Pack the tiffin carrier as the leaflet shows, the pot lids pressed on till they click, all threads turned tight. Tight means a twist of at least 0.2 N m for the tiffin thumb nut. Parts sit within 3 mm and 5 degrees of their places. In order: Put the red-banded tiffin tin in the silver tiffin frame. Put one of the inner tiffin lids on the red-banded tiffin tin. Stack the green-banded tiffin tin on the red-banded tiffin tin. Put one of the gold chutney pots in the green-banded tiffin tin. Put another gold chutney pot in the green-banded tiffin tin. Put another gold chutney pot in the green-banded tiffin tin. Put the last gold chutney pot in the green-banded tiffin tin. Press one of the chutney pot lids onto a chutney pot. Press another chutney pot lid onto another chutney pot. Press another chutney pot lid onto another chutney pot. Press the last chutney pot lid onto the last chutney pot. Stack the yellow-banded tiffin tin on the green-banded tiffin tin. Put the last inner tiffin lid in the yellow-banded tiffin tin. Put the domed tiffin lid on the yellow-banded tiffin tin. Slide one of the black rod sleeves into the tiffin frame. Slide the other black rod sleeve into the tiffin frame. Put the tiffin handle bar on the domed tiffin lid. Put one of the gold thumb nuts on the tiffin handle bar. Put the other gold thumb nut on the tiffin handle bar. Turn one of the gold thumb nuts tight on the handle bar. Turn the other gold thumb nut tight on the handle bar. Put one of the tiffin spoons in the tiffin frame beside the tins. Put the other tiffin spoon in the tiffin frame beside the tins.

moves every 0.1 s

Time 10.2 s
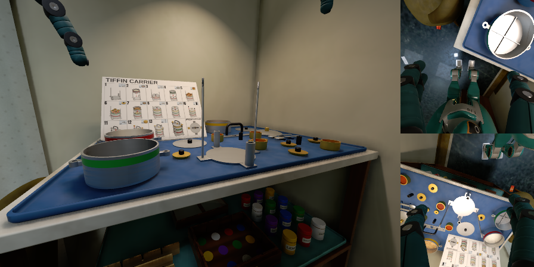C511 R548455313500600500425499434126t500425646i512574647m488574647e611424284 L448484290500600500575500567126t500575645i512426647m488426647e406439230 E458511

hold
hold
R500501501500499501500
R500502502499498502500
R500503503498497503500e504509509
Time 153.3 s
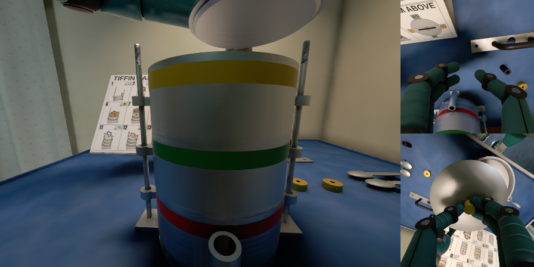C511 R517471296500600500411500454008t500488646i512512646m488514647e583422262 L525513339499600500597501477023t500521645i512480646m488481647e455451315 E516511

R476523481500488500500
R486529489499491500500
R494527495499494501500
R498517498
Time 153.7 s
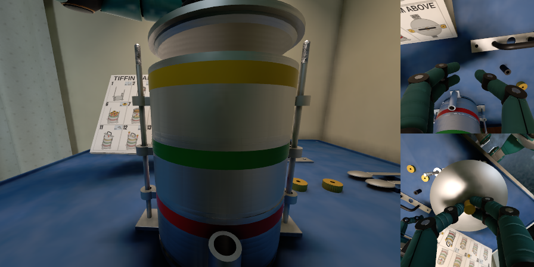C511 R510480291500600499418500443008t500488646i512512646m488514647e580426266 L525513339499600500597501477023t500521645i512480646m488481647e455451315 E516511

R500506499500499500500
hold
hold
R500501501500500501500
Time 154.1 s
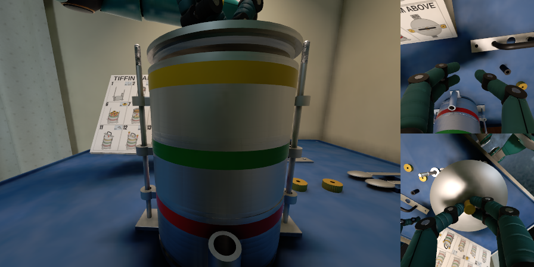C511 R510483290500600499419500441008t500488646i512512646m488514647e580426267 L525512339499600501597501477023t500521645i512480646m488481647e455451315 E516511

R500503502
R500505501500500501500
R500506500
R500505500
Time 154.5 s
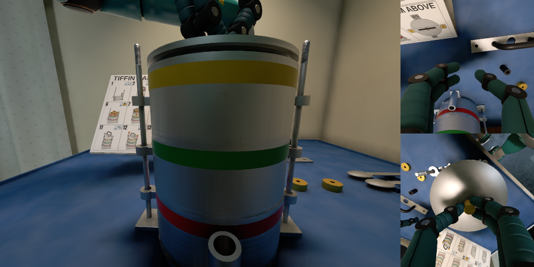C511 R510485291499600499419499441008t500488646i512512646m488514647e581428267 L525513339499600500597501477023t500521645i512480646m488481647e455451315 E516511

R500504500
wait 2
R500500500
hold
Rt500512495i500491496m500489496
Rt500504499i500497499m500496499
R500499500t500499500i500501500m500501500
Rt500498500i500502500m500502500
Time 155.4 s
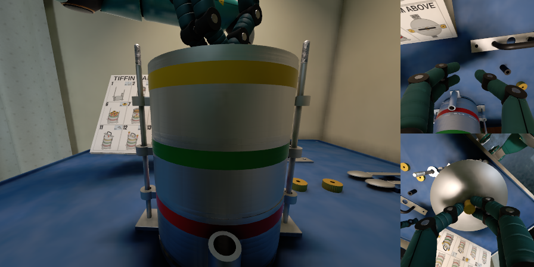C511 R510486291499600499419499441012t500486646i512514647m488515647e581428267 L525513339499600500597501477023t500521645i512480646m488481647e455451315 E516511

Rt500497500i500503500m500503500
R500498500t500496500i500504500m500504500
R500495500t500493499i500508499m500507499
R501486500500498500500i500505500m500505499
R503478502500496500500m500502500
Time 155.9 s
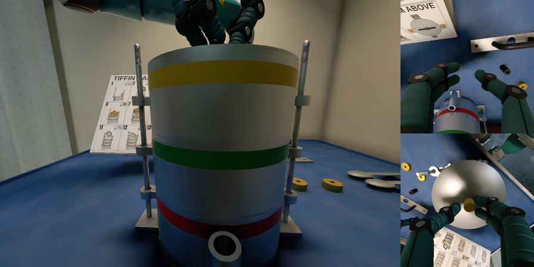C511 R510483291499600499420498440023t500480645i512520646m488521646e581427267 L525513339499600500597501477023t500521645i512480646m488481647e455451315 E516511

R510475506500493500500
R519477511500490500500m500501500
R531483517500487500500m500499500
R539490522500485500500
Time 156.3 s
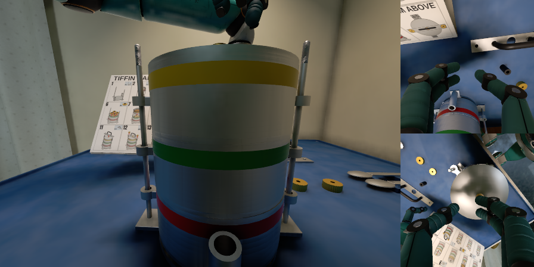C511 R518474295498600499429498430026t500478645i512521647m488521647e585426264 L525512339499600501597501477023t500521645i512480646m488481647e455451315 E516511

R543498525500485500500t500501500
R544505525500485499500
R543512524500484499500
R542516524500484499500
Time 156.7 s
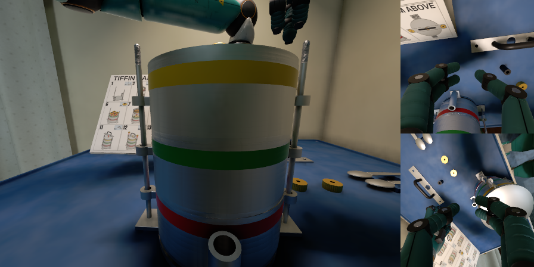C511 R537475305498600499447498415024t500479645i512520647m488520647e596433263 L525513339499600501597501477023t500521645i512480646m488481647e455451315 E516511

R542518524500484500500
R542518523501484500500
R542518523501484499500e516514495
R541517523501484499500e513511495
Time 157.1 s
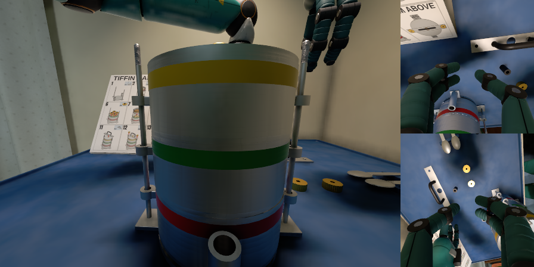C511 R555483315499600499469499405024t500479645i512520647m488520647e604440261 L525512339499600501597501477023t500521645i512480646m488481647e455451315 E516511

R541517524500484500500
R541517524500484500500
R541519523500485499500
R539518522501485499500
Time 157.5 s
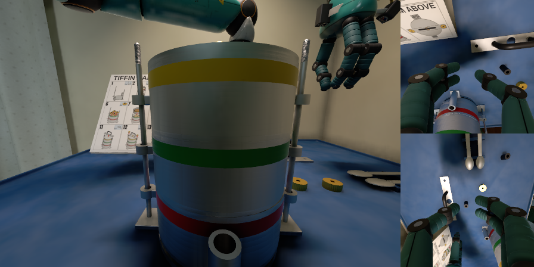C511 R573491325499600498491498400024t500479645i512520647m488520647e607446261 L525512339499600501597501477023t500521645i512480646m488481647e455451315 E516511

R532515518501487500500
R524511514501490500500 L503501498500501500500
R513506508 L517502492500506499500
L532503485499512499500
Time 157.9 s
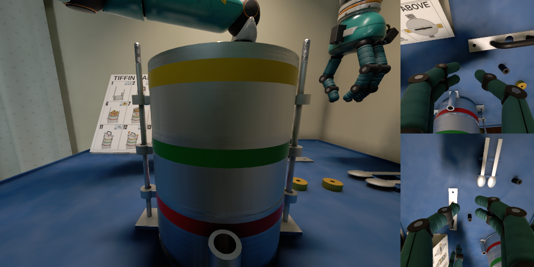C511 R584496330499600499505499400024t500479645i512520647m488520647e608450261 L526512339499600501597501476023t500521645i512480646m488481647e457452314 E516511

L542504479499516500500
L545505477500518500500
L540505480500516500500
R499499500500499500500 L530503485500511499500
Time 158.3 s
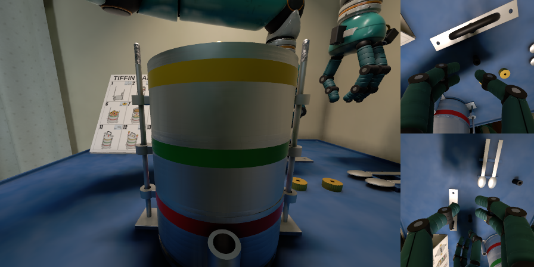C511 R584496330499600499505499400024t500479645i512520647m488520647e608450261 L544514330500600500588500453023t500521645i512480646m488481647e474455311 E516511

L516501492500506499500
hold
R500500500
hold
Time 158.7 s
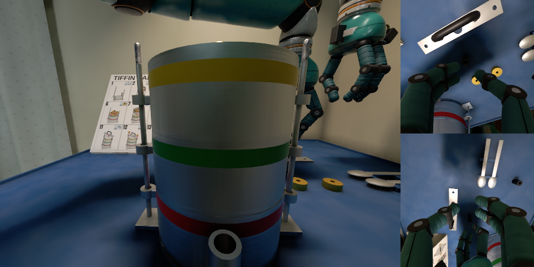C511 R584496330499600499506499400024t500479645i512520647m488520647e608450261 L550515327500600499584500446023t500521645i512480646m488481647e477455309 E516511

L500503500
L500514501
L499526501501500501500
L499530500e501510501
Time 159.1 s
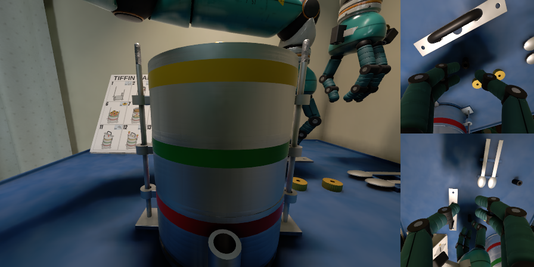C511 R584496330499600499506499400024t500479645i512520647m488520647e608450261 L550521327500600500585500447023t500521645i512480646m488481647e477458310 E516511

L499526500e500509501
R500500500 L499520500
L500514500
L500507500
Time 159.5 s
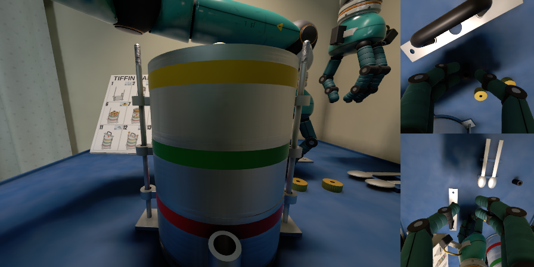C511 R584496330499600499506499400024t500479645i512520647m488520647e608450261 L549530327499600500584501447023t500521645i512480646m488481647e478462310 E516511

hold
hold
Lt500496500i500504500m500504500
Lm500505500
Lt500496500i500504500
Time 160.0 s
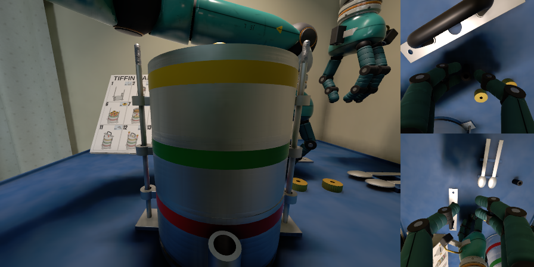C511 R584496330499600499506499400024t500479645i512520647m488520647e608450261 L549530327499600500585501447018t500518645i512483646m488483647e478462310 E516511

Lt500496500i500505500m500505500
Lt500496500m500505500
Lt500496500i500505500m500505500
Lt500496500i500505500m500505500
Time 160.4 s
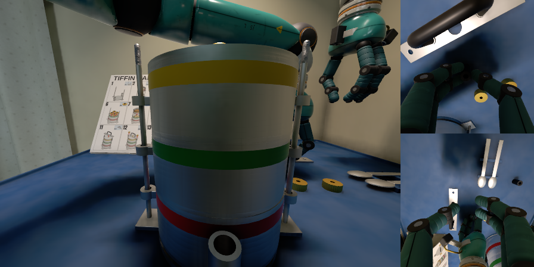C511 R584496330499600499506499400024t500479645i512520647m488520647e608450261 L549530327499600500585501447009t500514645i512487646m488488647e478462310 E516511

Lt500501500i500505500m500501500
Lt500499500i500501500m500501500
Lt500494498i500503499m500504498
Lt500490496i500504497m500507497
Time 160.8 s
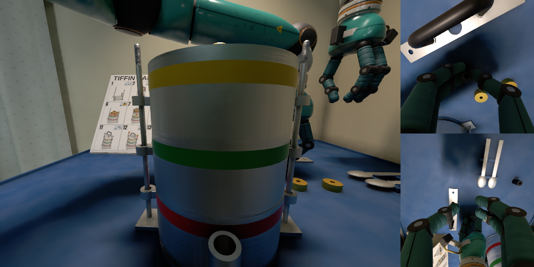C511 R584496330499600499506499400024t500479645i512520647m488520647e608450261 L549530327499600500585501447008t500514646i512489647m488489647e478462310 E516511

Lm500506497
Lt500492497i500506498m500507498
Li500506498
hold
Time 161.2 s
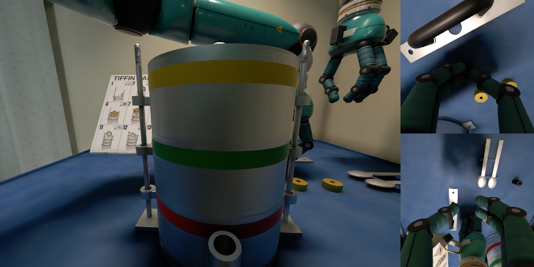C511 R584496330499600499506499400024t500479645i512520647m488520647e608450261 L549530327499600500585501447006t500512645i512489646m488490647e478462310 E516511

Lt500492497m500507497
Li500507498
L500497500m500508497
L500485500500501500500t500491496
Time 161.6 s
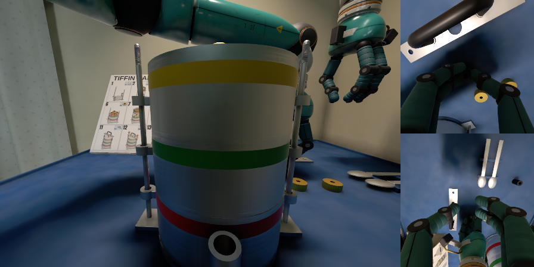C511 R584496330499600499506499400024t500479645i512520647m488520647e608450261 L549530327499600500585501447005t500512645i512489646m488490647e478462310 E516511

L499471499500503500500i500507497
L493459493500507500500
L486454486500510500500
L480453480500512500500
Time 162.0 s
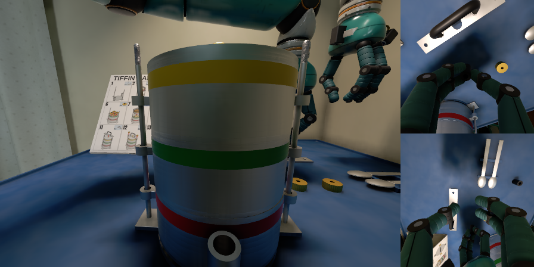C511 R584496330499600499506499400024t500479645i512520647m488520647e608450261 L546514324500600501579501439005t500512645i512490646m488490647e473453310 E516511

L476456476500512500500t500490496i500508497m500509496
L475458475499513500500
L474459473499513501500
L473461472500512501500
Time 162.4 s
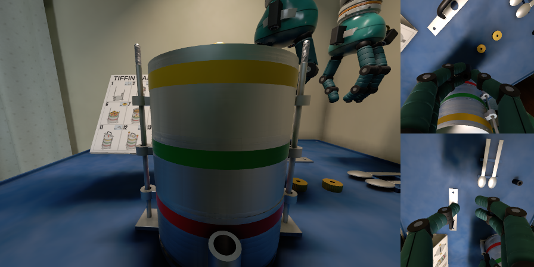C511 R584496330499600499506499400024t500479645i512520647m488520647e608450261 L536496314500600501566501425005t500512645i512490646m488490647e461443311 E516511

L472462472500512501500
L471463471499513501500e475479494
L470465469499513500500e474480493
L468468468499512500500e474483493
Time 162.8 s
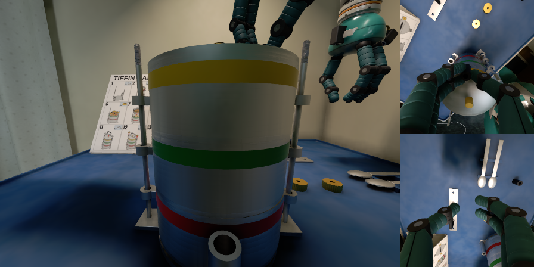C511 R584496330499600499506499400024t500479645i512520647m488520647e608450261 L523480301500600501551501414005t500512645i512490646m488490647e450434309 E516511

L468471469499512501500e475486493
L472477474499510501500e479488493
L478484480499507501500
L488490489499504501500
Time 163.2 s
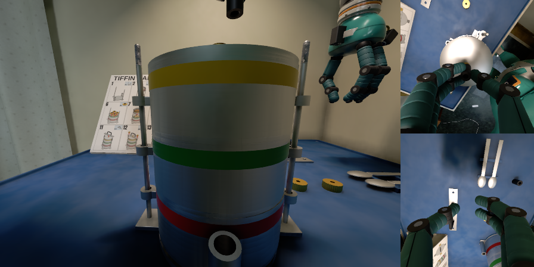C511 R584496330499600499506499400024t500479645i512520647m488520647e608450261 L511470290500600501538501408005t500512645i512490646m488490647e440428306 E516511

L497497496
hold
hold
hold
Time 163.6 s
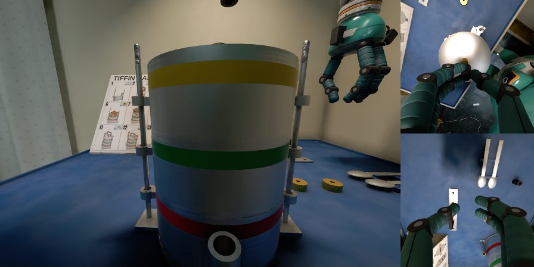C511 R584496330499600499506499400024t500479645i512520647m488520647e608450261 L510469289500600500537501407005t500512645i512490646m488490647e440428306 E516511

B500504498
B499510494
B498518489
B498524485
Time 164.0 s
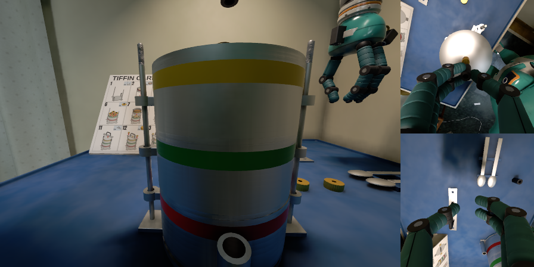C511 R584496330499600499506499400024t500479645i512520647m488520647e607450261 L510469289499600500537501407005t500512645i512490646m488490647e439428306 E516511

B498529483
B498532481
B497533480
B497533480
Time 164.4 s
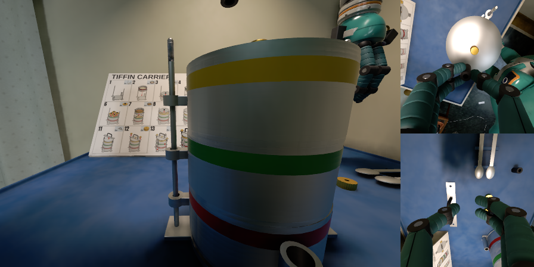C511 R584496330499600499506499400024t500479645i512520647m488520647e608450261 L510469289499600500537500407005t500512645i512490646m488490647e440428306 E516511

B498530482
L500500500 B498526484
B498521487
B499514491
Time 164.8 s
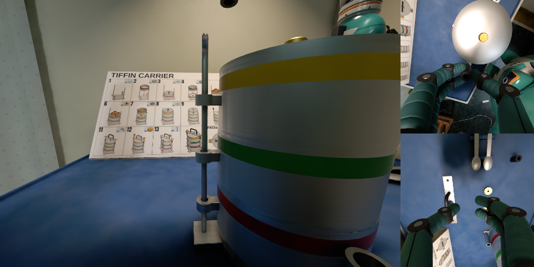C511 R584496330499600499506499400024t500479645i512520647m488520647e608450261 L510469289500600500537500407005t500512645i512490646m488490647e440428306 E516511

B500507496
hold
hold
hold
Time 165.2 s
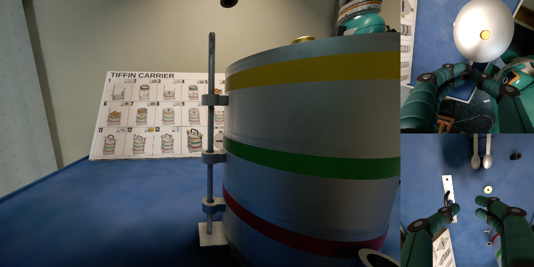C511 R584496330499600499506499400024t500479645i512520647m488520647e608450261 L510469289499600500537500407005t500512645i512490646m488490647e440428306 E516511

hold
hold
hold
hold
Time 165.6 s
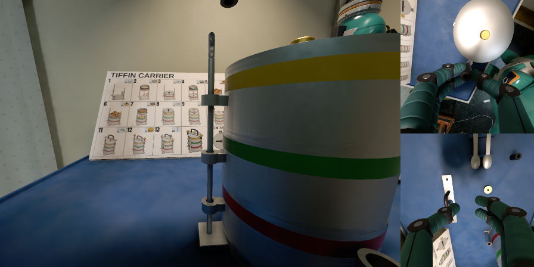C511 R584496330499600499506499400024t500479645i512520647m488520647e608450261 L510469289499600500537500407005t500512645i512490646m488490647e440428306 E516511

L493506492
L487512485
L488517488
L494517494
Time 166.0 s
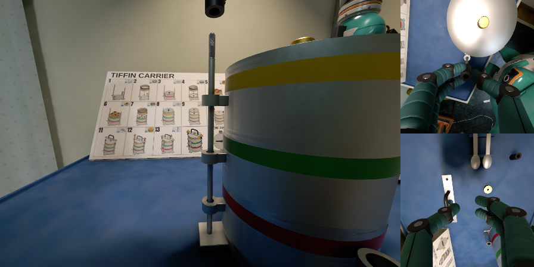C511 R584496330499600499506499400024t500479645i512520647m488520647e608450261 L506474285500600501537501407005t500512645i512490646m488490647e437429306 E516511

L498511497
hold
hold
L500500500
hold
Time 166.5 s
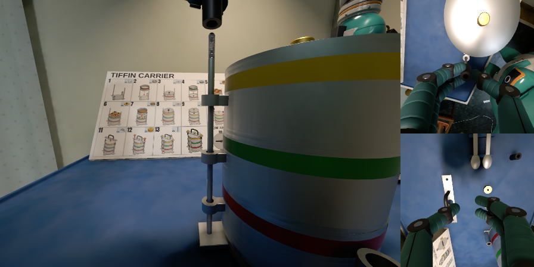C511 R584496330499600499506499400024t500479645i512520647m488520647e608450261 L506476284500600500537501407005t500512645i512490646m488490647e436431307 E516511

L500502501501500500500
L500503500502500500500
L500504500
L500504500
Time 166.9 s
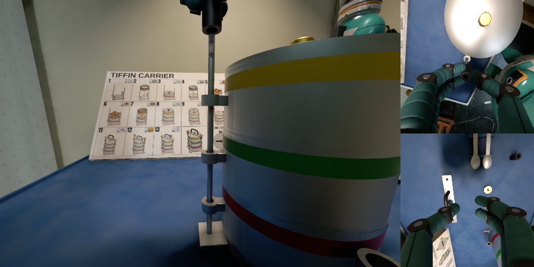C511 R584496330499600499506499400024t500479645i512520647m488520647e608450261 L506478284499600502537502407005t500512645i512490646m488490647e436431307 E516511

L500504500
L500504500
L500504500
L500503500
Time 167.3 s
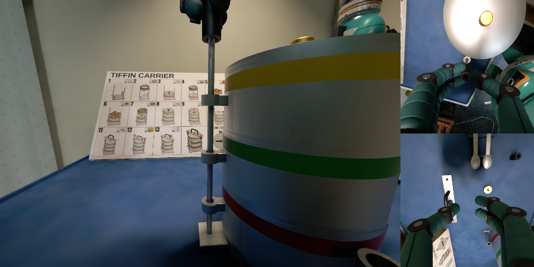C511 R584496330499600499506499400024t500479645i512520647m488520647e608450261 L506479284500600502537502407005t500512645i512490646m488490647e436431307 E516511

L500502500
hold
hold
hold
L500511500
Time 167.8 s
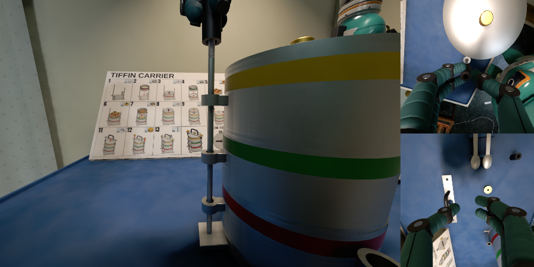C511 R584496330499600499506499400024t500479645i512520647m488520647e608450261 L506480284500600502537502407005t500512645i512490646m488490647e436432307 E516511

L500522500
L500524500501500499500e500509504
L500519500e498505502
L500514500e498504502
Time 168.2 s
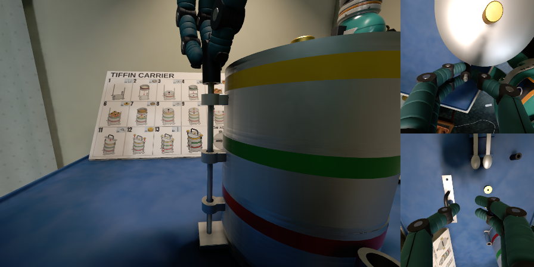C511 R584496330499600499506499400024t500479645i512520647m488520647e608450261 L506489284500600503537503407005t500512645i512490646m488490647e436435309 E516511

L500509500
L500505500
hold
L500500500
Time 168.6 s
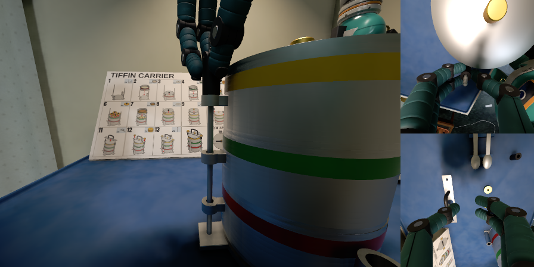C511 R584496330499600499506499400024t500479645i512520647m488520647e608450261 L506491284500600503537503407005t500512645i512490646m488490646e436436309 E516511

hold
R501501498 Lt500492497i500506497m500506498
R508507488 Lt500497499i500502499m500502499
R516514477 L500499500t500501500i500499500m500499500
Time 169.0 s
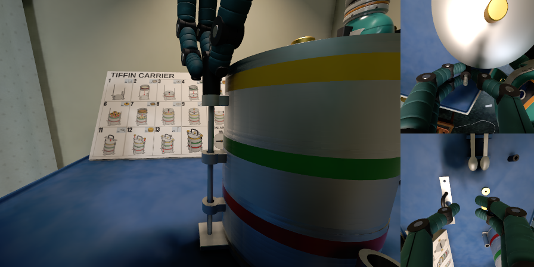C511 R587498327499600499506499400024t500479645i512520647m488520647e610450259 L506491284501600503537503407006t500513645i512489646m488490647e436436309 E516511

R522518468 Lt500502500i500498500m500498500
R523520465500499500500 Lt500503500i500497500m500497500
R524521464 L500498500t500504500i500496500m500496500
R524522463 L500495500t500506500i500493500m500492500
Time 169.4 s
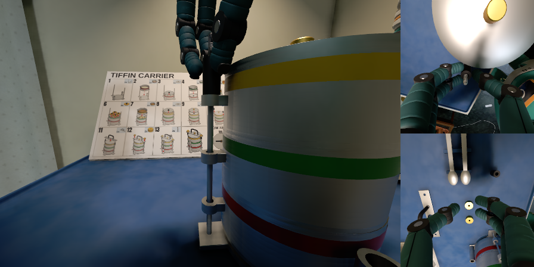C511 R596507312500600500507500400024t500479645i512520647m488520647e623453245 L506490284500600503537503407013t500517646i512486647m488486647e436436309 E516511

R524521463500499500500 L500484500t500504500m500494500
R523520465 L500474500i500496500
R519516471 L500472501500495500500
R513512479 L499476503499489500500
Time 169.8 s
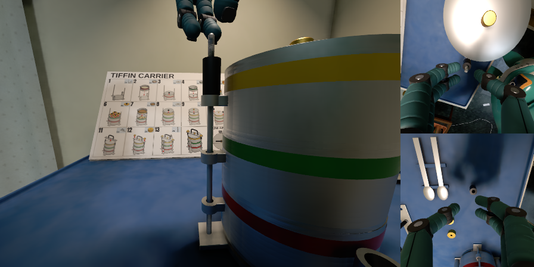C511 R604514299500600500508500400024t500479645i512520647m488520647e631455230 L506482284501600503540503408021t500520646i512481647m488481647e436432308 E516511

R507507489 L498480509499482500500
L496484515500476500500t500504500i500496500m500496500e492490493
L494490522500471500500t500507500i500493500m500493500e489493494
L493498527499468500500e487497496
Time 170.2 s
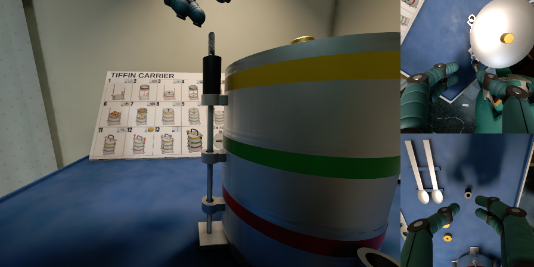C511 R606516296500600500508500400024t500479645i512520647m488520647e632456227 L504474292500600502572501431030t500524646i512477647m488477647e432429305 E516511

L492508529499466500500
L493516529500466499500t500502500
L494524525500466499500
L494528521500466500500
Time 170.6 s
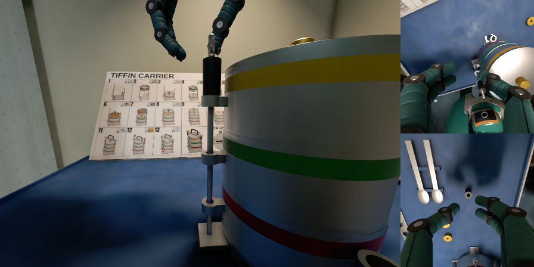C511 R606516296500600499508499400024t500479645i512520647m488520647e632456227 L501482303500600501597500475036t500527646i512474647m488474647e427431305 E516511

L495532516500466500500
L497533513500467500500e494507502
L497533511500468500500e497506502
L498530508500470500500
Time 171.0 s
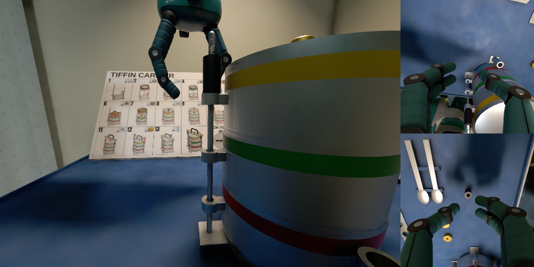C511 R606516296500600499508499400024t500479645i512520647m488520647e632456227 L499496309499600500597501523036t500527646i512474647m488474647e425435307 E516511

L498526506500474500500
L498522505500479500500
L499513503500488500500
hold
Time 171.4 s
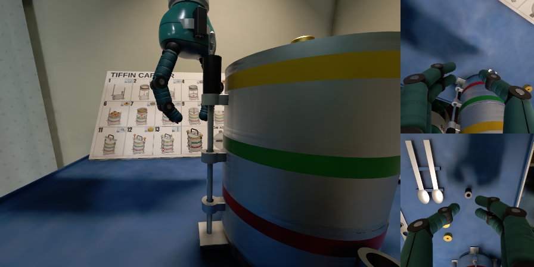C511 R606516296500600499508499400024t500479645i512520647m488520647e632455227 L499504311499600500588501547036t500527646i512474647m488474647e425438308 E516511

hold
hold
hold
R501514500
R501527500e501506501
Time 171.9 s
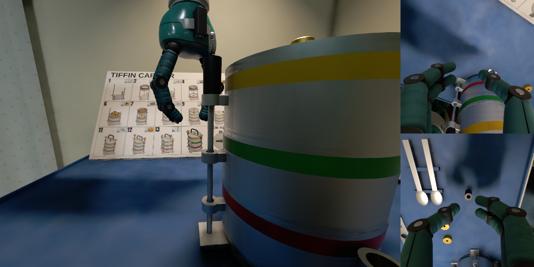C511 R606518296500600500508500400024t500479645i512520647m488520647e633456227 L499504310499600500588501547036t500527646i512474647m488474647e425438308 E516511

R500531500e501507501
R500526500
R500520500
R501513500
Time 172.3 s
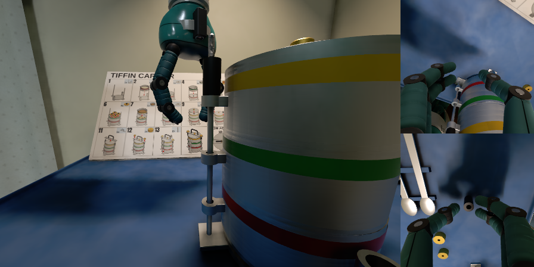C511 R606530296500600499508499400024t500479645i512520647m488520647e633460228 L499504310499600500588501547036t500527646i512474647m488474647e425438308 E516511

R500507500
hold
hold
Rt500503501i500496500m500495500
Rt500504500i500495500
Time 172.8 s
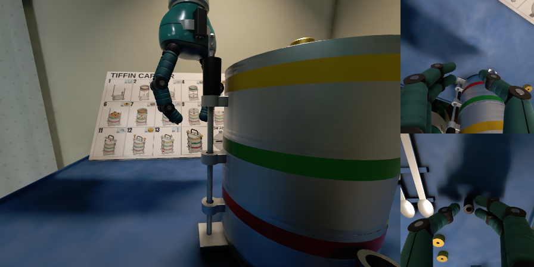C511 R606531296500600499508499400021t500480646i512519647m488519647e633460228 L499504310499600500588501547036t500527646i512474647m488474647e425438308 E516511

Rt500504500i500495500m500495500
Rt500505500i500495500m500494500
Rt500505500i500495500m500495500
Rt500505500i500495500m500494500
